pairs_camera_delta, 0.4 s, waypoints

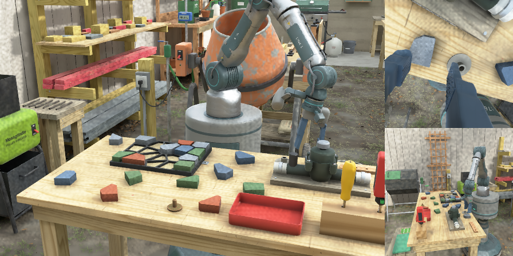R 375 59 1510, -21 91 35, -97 -25 7, 58. Base. Camera 625, -1 -95 -33

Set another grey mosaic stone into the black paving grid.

position x=+25 y=+4 z=+5 rotation rx=+0.2 ry=-0.8 rz=-0.7 | base forward=+0 left=+0 turn_left=+0.0
